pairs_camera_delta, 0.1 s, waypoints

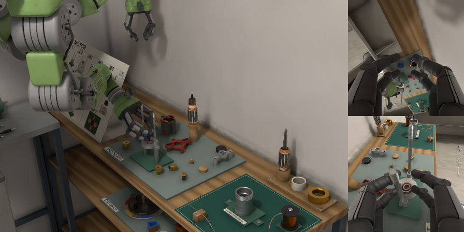R -84 51 1671, 66 72 -22, -64 38 -67, 18, tips 18 -17 146, 18 17 147, -18 18 147, -18 -17 146. L -122 -294 1857, 5 89 46, 98 -13 15, 21, tips 18 19 147, 18 -18 146, -18 -18 147, -18 18 147. Base. Camera 927, -5 -89 -46

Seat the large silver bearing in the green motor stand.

R: position x=+0 y=+0 z=+0 rotation rx=+1.2 ry=+1.4 rz=+2.2 grip=-18 thumb thumb_x=+0 thumb_y=+11 thumb_z=+0 index index_x=+0 index_y=-11 index_z=+0 middle middle_x=+0 middle_y=-12 middle_z=+0 ring ring_x=+0 ring_y=+11 ring_z=+0 | L: position x=+0 y=+0 z=-1 rotation rx=+0.4 ry=+0.0 rz=-0.1 index index_x=+0 index_y=+0 index_z=+0 middle middle_x=+0 middle_y=+0 middle_z=-1 ring ring_x=+0 ring_y=+0 ring_z=+0 | base forward=+0 left=+0 turn_left=+0.0
